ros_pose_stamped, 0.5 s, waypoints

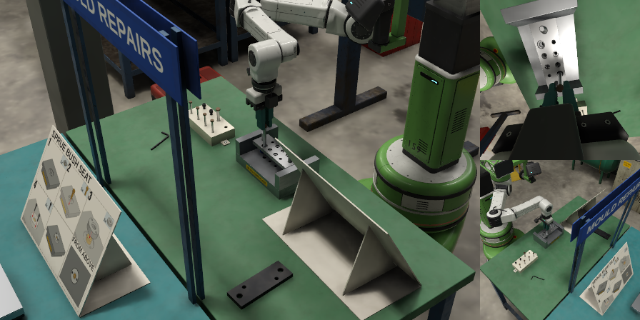R 743 70 1019, -1 1 -100, 100 4 -1, 15. Base. Camera 1597 1390 2103, -40 -68 -61, -85 52 -3
pose: {position: {x: 0.7429, y: 0.0702, z: 1.0190}, orientation: {x: -0.691, y: -0.723, z: 0.000, w: 0.004}}
gripper: {position: 0.0146}
base: {forward: 0.0000, left: 0.0000, turn_left: 0.000}

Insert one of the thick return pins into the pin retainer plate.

pose: {position: {x: 0.7431, y: 0.0704, z: 0.9682}, orientation: {x: -0.691, y: -0.723, z: -0.001, w: 0.003}}
gripper: {position: 0.0000}
base: {forward: 0.0001, left: 0.0000, turn_left: 0.000}
